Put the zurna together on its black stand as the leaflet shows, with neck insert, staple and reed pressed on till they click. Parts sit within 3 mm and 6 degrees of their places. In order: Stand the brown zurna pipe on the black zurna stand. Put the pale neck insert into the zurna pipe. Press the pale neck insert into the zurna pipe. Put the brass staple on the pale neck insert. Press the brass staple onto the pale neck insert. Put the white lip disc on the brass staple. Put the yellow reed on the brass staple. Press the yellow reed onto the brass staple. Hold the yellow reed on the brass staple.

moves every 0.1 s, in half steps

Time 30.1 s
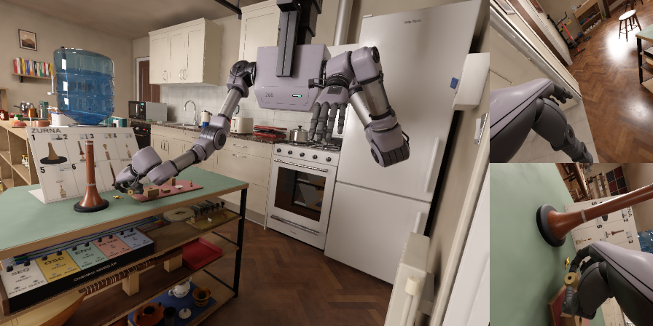C511 R396584476503584554402491518011t515527608i522562609m505543565r488541557l473538553e468527508 L551509413500600500547500588096t515512623i526395624m505394625r484394622l460398603e619519442

hold
Rm500501499r500501499l500501499
hold
hold
R502488489494504501500
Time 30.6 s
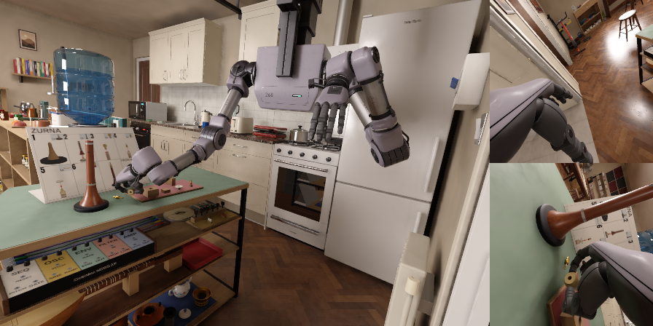C511 R396584476503584554402491519011t515527608i522562609m505544563r488543556l472540551e468527508 L551509413500600500547500588096t515512623i526395624m505394625r484394622l460398603e619519442

R506472475486506502500
R511446456477510506500
R513426441465514510500
R512410435457518509500
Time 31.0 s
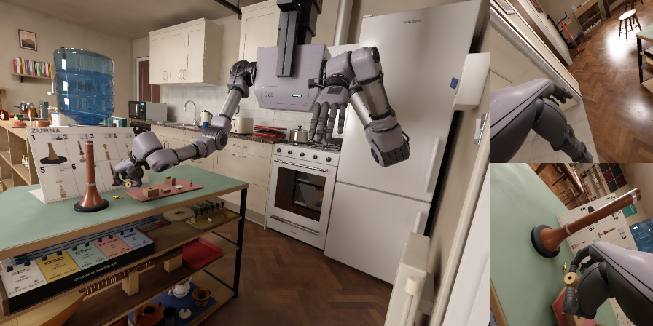C511 R398572465502593536404491528011t515527608i522562609m505544563r488543555l472540551e470527506 L551509413500600500547500588096t515512623i526395624m505394625r484394622l460398603e619519442

R508400436453518507500
R501392439448514506500
R491386445446510506500
R479386455444506507500
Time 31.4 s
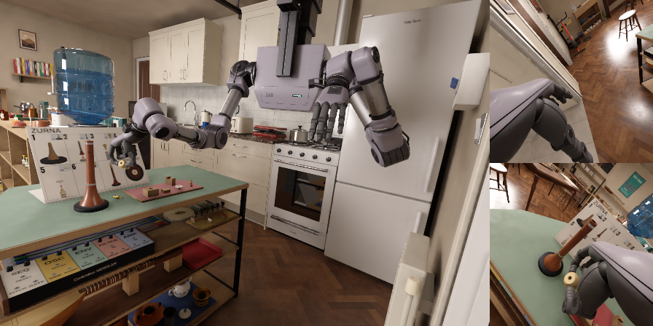C511 R397550452499600500408499539011t515527608i522562609m505544563r488543555l472540551e470526504 L551509413500600500547500588096t515512623i526395624m505394625r484394622l460398603e619519442

R468392463446502506500
R455392471445496509500
R444394478445492511500
R434402490446490515500
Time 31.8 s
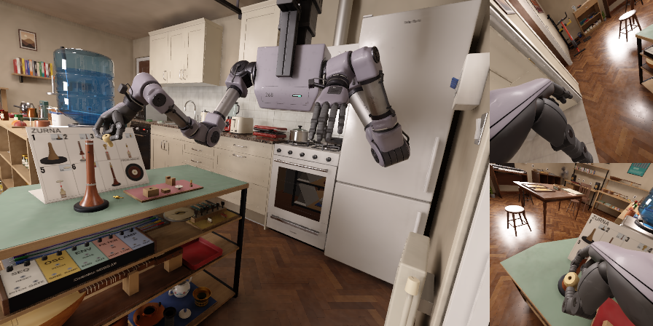C511 R388528445494592462406508534011t515527608i522562609m505544563r488543555l472540551e461524508 L551509413500600500547500588096t515512623i526395624m505394625r484394622l460398603e619519442

R424414504446488517500
R415436524446490515500
R418464543447494510500
R430500558450498504500
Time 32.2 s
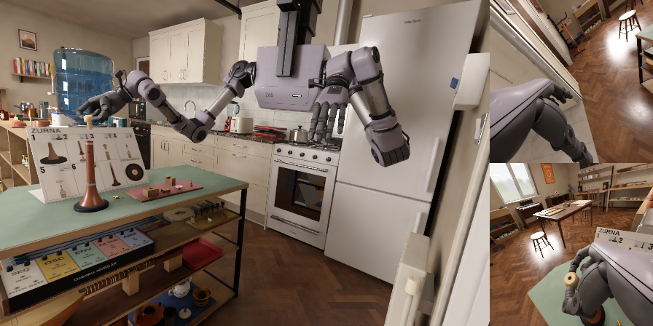C511 R371515449489571430404510525011t514527608i522562609m505544563r488543555l472540551e445523529 L551509413499600500547500588096t515512623i526395624m505394625r484394622l460398603e619518442

R451528562457502499500
R474544551471504494500
R487544532483504495500
R494534515
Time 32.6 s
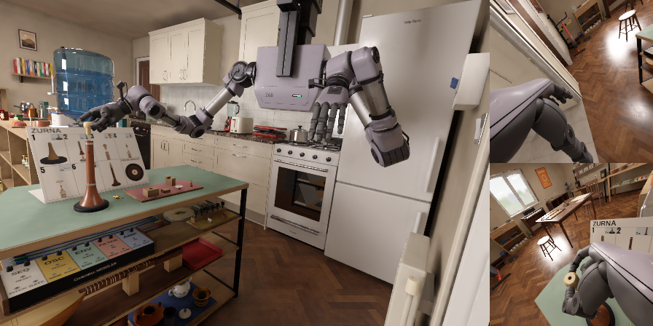C511 R366522457490557419405518525011t514527608i522562609m505544563r488543555l472540551e439520553 L551509413500600500547500588096t515512623i526395624m505394625r484394622l460398603e619518442

R497522507
hold
R500504500
hold
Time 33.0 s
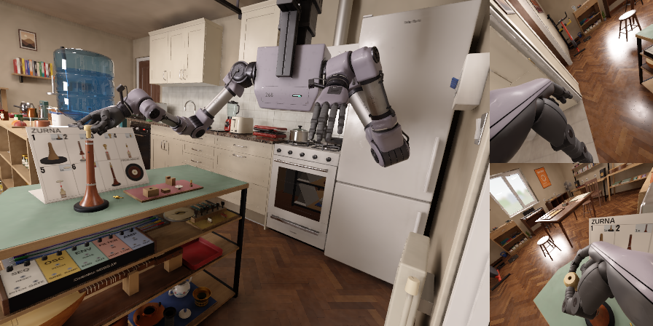C511 R366524457490557419405518525011t514527608i522562609m505544563r488543555l472540551e439520554 L551509413500600500547500588096t515512623i526395624m505394625r484394622l460398603e619519442

Rt503509496i500493498m500501500l500501500
hold
hold
R500502500
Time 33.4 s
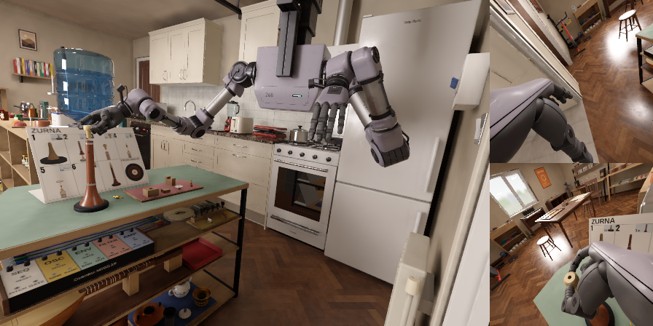C511 R366524457489557419405518525011t516528608i522563610m505545563r488543555l472540551e439520554 L551509413500600500547500588096t515512623i526395624m505394625r484394622l460398603e619519442

hold
R502504500498500498500
R502506500
R502508502
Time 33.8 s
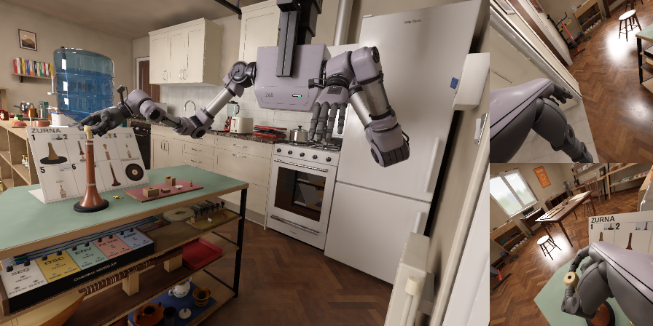C511 R366525457490557418405519525011t516528608i522563610m505545563r488543555l472540551e440521555 L551509413500600500547500588096t515512623i526395624m505394625r484394622l460398603e619519442

R500510500
R500514500
R500516500
R500522502
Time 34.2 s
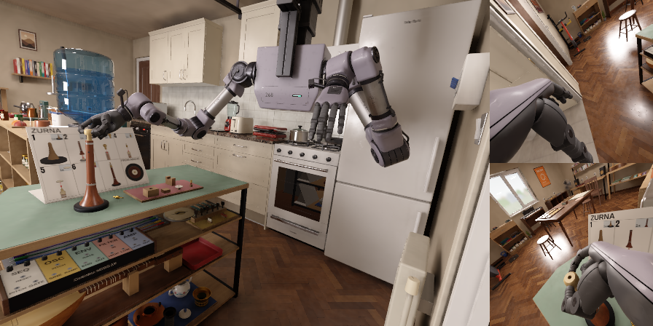C511 R366528457490557418405519525011t516528608i522563610m505545563r488543555l472540551e441521555 L551509413500600500547500588096t515512623i526395624m505394625r484394622l460398603e619519442

R500524500
R500522500t501508497
R500516500
R500510500
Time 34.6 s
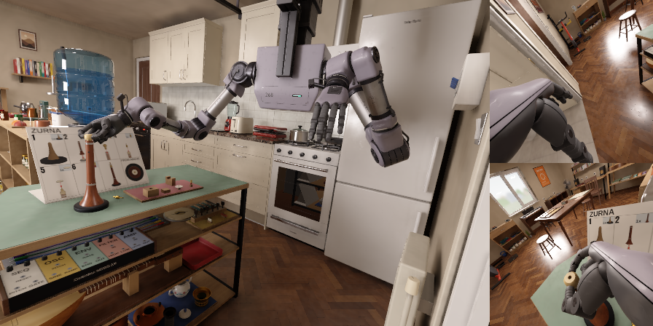C511 R366532457490557418405519525011t515528608i522563610m505545563r488543555l472540551e443523554 L551509413500600500547500588096t515512623i526395624m505394625r484394622l460398603e619519442

hold
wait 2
Rt501504499i500496498
Rt500501500i500499500
Rt500499500i500501500
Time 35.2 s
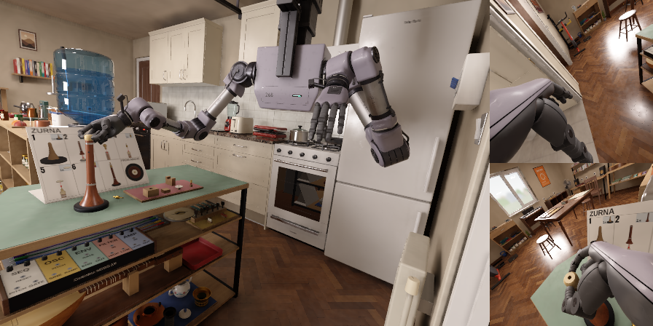C511 R366532457490557418405519525012t515527608i522563610m505545563r488543555l472540551e443523554 L551509413500600500547500588096t515512623i526395624m505394625r484394622l460398603e619519442

hold
Rt500499500i500501500
Rt500499500i500501500
Rt500495500i500505500m500500501r500500501
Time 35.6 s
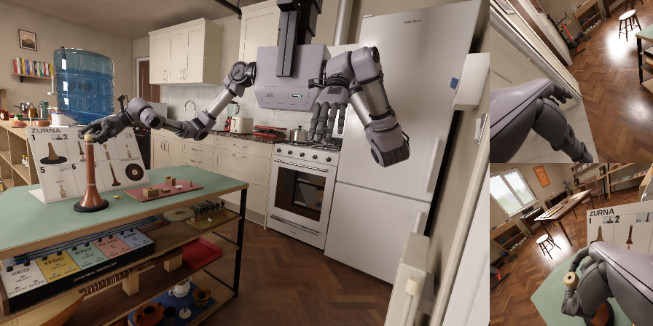C511 R366532457490557418405519525014t515526608i523565610m505545563r488543555l472540551e443523554 L551509413500600500547500588096t515512623i526395624m505394625r484394622l460398603e619519442

Rt501493501i501507500m500499505r500498505l500498504
Rt501496500m500498507r500497506l501497506
Rt501500500i500502500m500499508r500498507l501498506
Rt500502500r500500505l500499504
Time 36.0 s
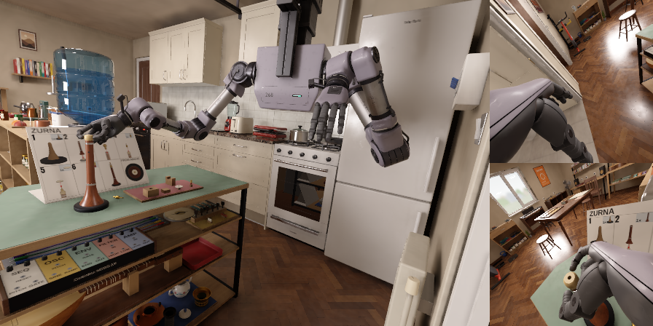C511 R366532457490557418405519525022t516520608i523571610m505543570r489540562l473538557e443523554 L551509413500600500547500588096t515512623i526395624m505394625r484394622l460398603e619519442

R500498500m500500504r500500504
hold
R500496500l500500501
R500488500
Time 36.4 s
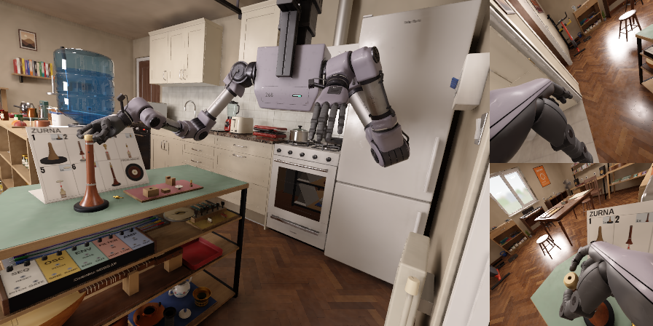C511 R366532457490557418405519525020t516522609i523571610m505543574r489540566l473537559e443523554 L551509413500600500547500588096t515512623i526395624m505394625r484394622l460398603e619519442

R502476500
R512474498499500504500
R524482496497500507500
R530496497497500509500
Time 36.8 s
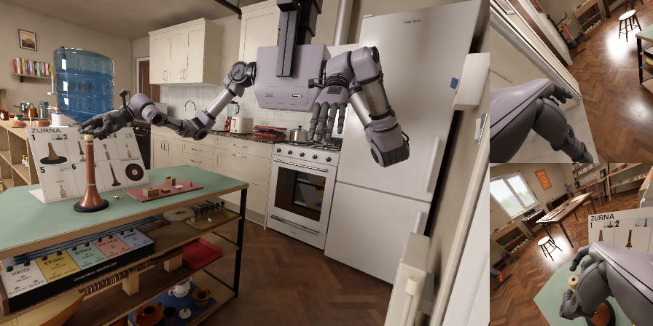C511 R368528457488556418405516525020t516522609i523571610m505543574r489540566l473537559e443523555 L551509413500600500547500588096t515512623i526395624m505394625r484394622l460398603e619519442

R526500496497500507500
R516506498499500504500
R508512499
R502518502
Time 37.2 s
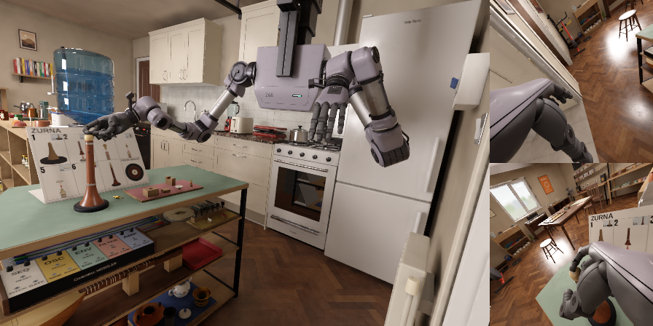C511 R372528456486554417404513525020t516522609i523571610m505543574r489540566l473537559e446525555 L551509413500600500547500588096t515512623i526395624m505394625r484394622l460398603e619519442

R500522502
R503526504
R505528503
R505528503
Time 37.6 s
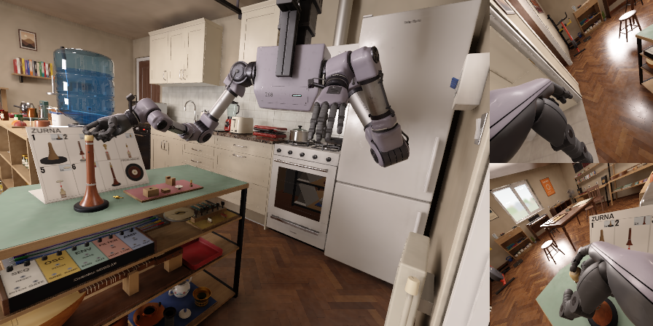C511 R372529456486553417404511524020t516522609i523570608m505543574r489540566l473537559e447526556 L551509413499600500547500588096t515512623i526395624m505394625r484394622l460398603e619519443

Ri500502502
hold
Ri500503503
hold
Ri500504504
hold
R505524505
R505522503i500505504
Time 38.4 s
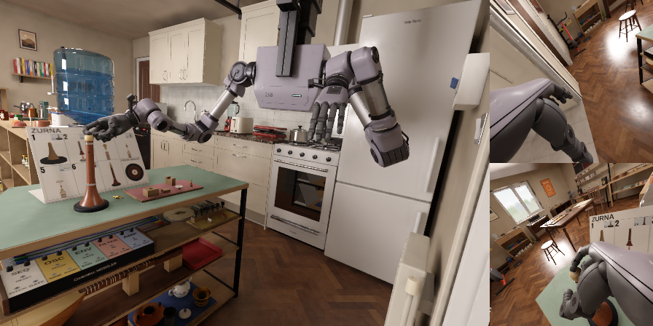C511 R372529456485554417404511524020t516522609i523570609m505543574r489540566l473537559e447526556 L551509413499600500547500588096t515512623i526395624m505394625r484394622l460398603e619519443

R505514503
R505502503
R503486508i500505504
R504468515502500498500
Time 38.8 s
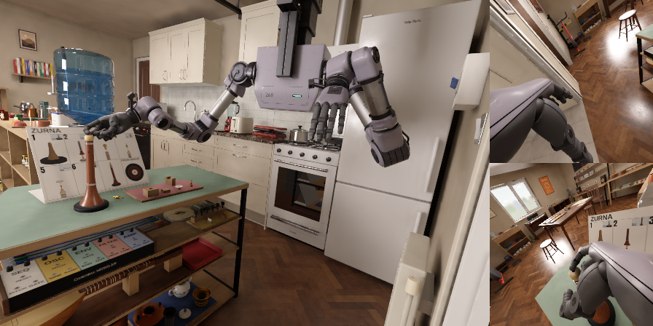C511 R373527457486555417404513525022t516522609i523574613m505543574r489540566l473537559e446525556 L552509413500600500547500588096t515512623i526395624m505394625r484394622l460398603e619519442

R510456523505500507500t500504500i500495499
R520460527513500516500t500505500i500494497
R537472527522500527500i500495497
R546486523532498535500t500501500i500496499
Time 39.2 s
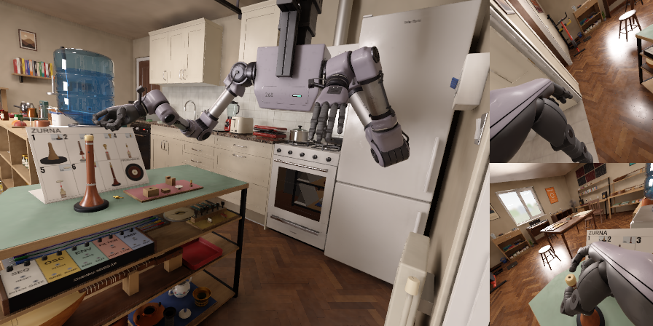C511 R377520463478561424403496525015t516526609i523569610m505543574r489540566l473537559e445524561 L551509413500600500547500588096t515512623i526395624m505394625r484394622l460398603e619519442

R550500522540494538500
R546514521546492533500t500500499
R539526518551488528500t500499499i500498499
R532538513552482522500t500504498i499493497m500500498r500500498l500500498
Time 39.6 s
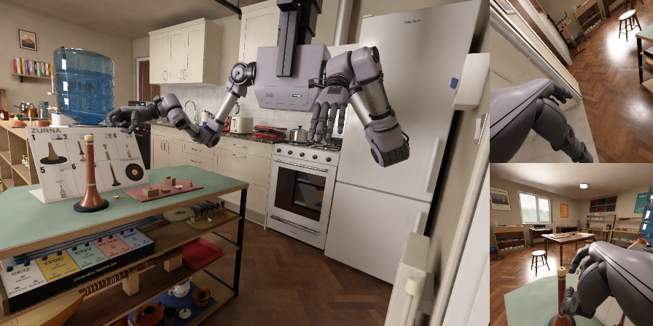C511 R386524468466577445406467512013t516526608i523565609m505543574r489540566l473537559e457531558 L551509413500600500547500588096t515512623i526395624m505394625r484394622l460398603e619519442

R526548510551476518500t500501501i500499500m500500501r500500501l500500501
R519558507551472514500i500502501m500500501r500500501l500500501
R515564506550468510500t500499501m500500501l500500501
R512568502550464508500
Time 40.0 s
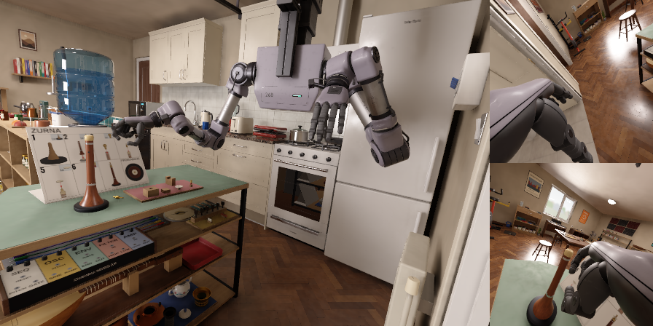C511 R390536471467589469411460479012t516527609i523565610m505543574r489540566l473537560e463534558 L551509413500600500547500588096t515512623i526395624m505394625r484394622l460398603e619519442

R507570503546460509500
R505574503544458509500
R499578508542456510500
R495580509538454510500
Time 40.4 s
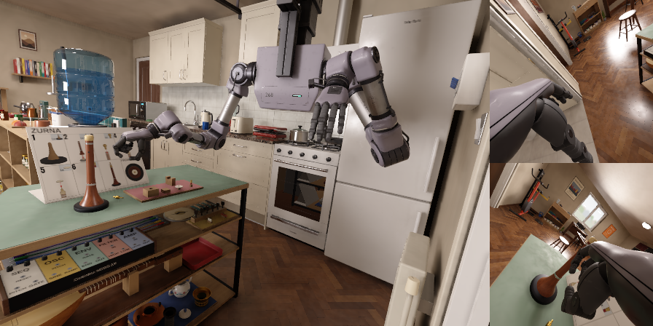C511 R390552472467594488426466442012t516527609i523565610m505543574r489540566l473537560e464534561 L551509413500600500547500588096t515512623i526395624m505394625r484394622l460398603e619519442

R490582514536452512500
R485582521535452515500
R478578526531452519500
R471578533530452524500
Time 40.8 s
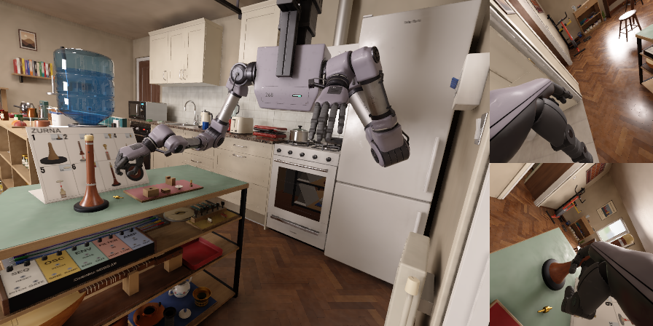C511 R386569477458591498454477414012t516527608i523565610m505543574r489540566l473537560e462532566 L551509413500600500547500588096t515512623i526395624m505394625r484394622l460398603e619519442

R470572539526456524500
R466564542522460525500
R469556537516468522500
R480548525509478517500
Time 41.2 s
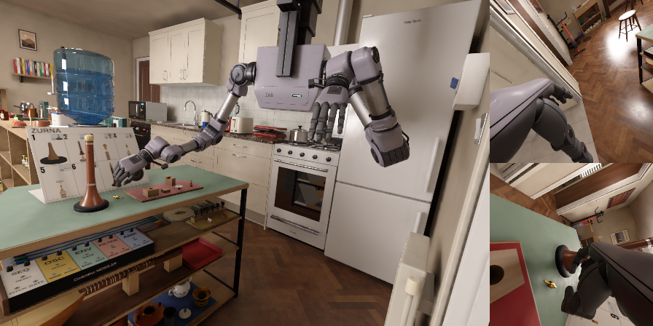C511 R379581485444583498482485403012t516527608i523565610m505543574r489540566l473537560e460529571 L551509414500600500547500588096t515512623i526395624m505394625r484394622l460398603e619519442

R490538516506488509500
R497526507
R498514500
hold
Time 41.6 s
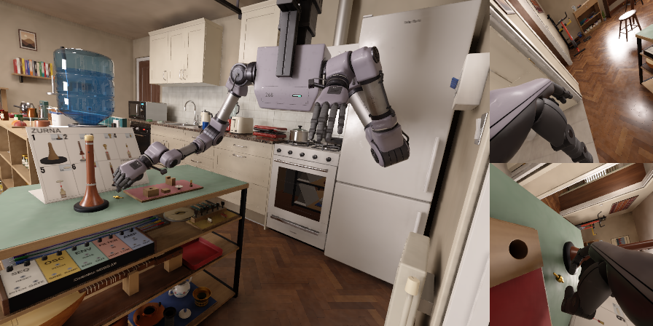C511 R378586486442581497485486402012t516527608i523565610m505543574r489540566l473537560e461530570 L551509413500600500547500588096t515512623i526395624m505394625r484394622l460398603e619519442

hold
hold
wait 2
R499504496
R497510492
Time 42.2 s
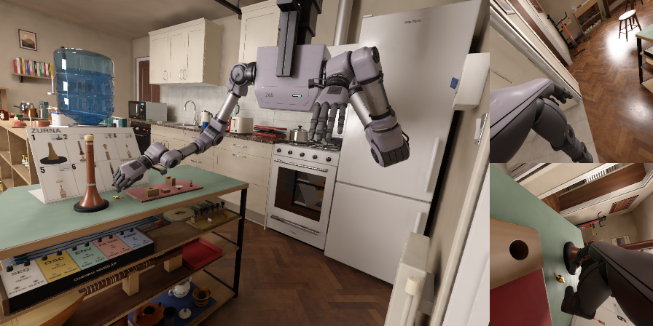C511 R378586485442581497485486402012t516527608i523565610m505543574r489540566l473537560e461530569 L551509414500600500547500588096t515512623i526395624m505394625r484394622l460398603e619519442

R492520487
R490526487
R490528489
R493526493
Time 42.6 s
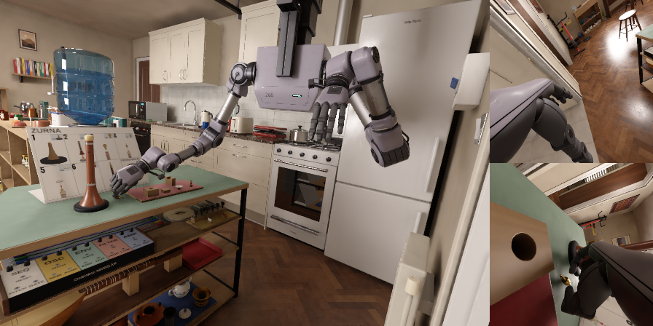C511 R376592483442581497485486402012t516527608i523565610m505543574r489540566l473537560e461532564 L551509413500600500547500588096t515512623i526395624m505394625r484394622l460398603e619519442

R493518497
R496510501
R498506500
R500502500
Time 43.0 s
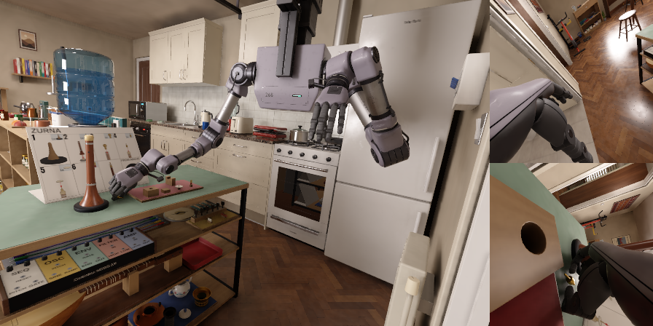C511 R376593483442581497485486402012t515527608i523565610m505543574r489540566l473537560e461532562 L551509413500600500547500588096t515512623i526395624m505394625r484394622l460398603e619519442

hold
Rt500503500i500498500
Rt500506500i499495500
hold
Ri499495500
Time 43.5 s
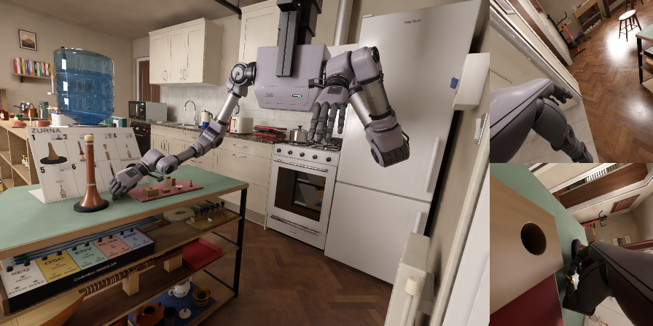C511 R376593483442581497485486402004t515533608i522561610m505543574r489540566l473537560e461532562 L551509413500600500547500588096t515512623i526395624m505394625r484394622l460398603e619519442

Ri499495500
Rt500501500i499495500
Rt500502500i499495500
Rt500500499i500499499
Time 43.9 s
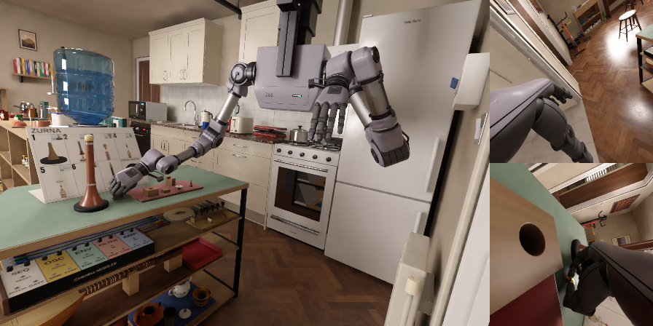C511 R376593483442581497485486402002t515533609i522556610m505543574r489540566l473537560e461532562 L551509413500600500547500588096t515512623i526395624m505394625r484394622l460398603e619519442

Rt501502498i500498498m500500498r500500498l500500499
Rt501505497i500495496m500500497r500500497l500500497
Rt501504498i500497498m500500497r500500497
R500496500t500502500i500497500m500500497r500500497l500500497
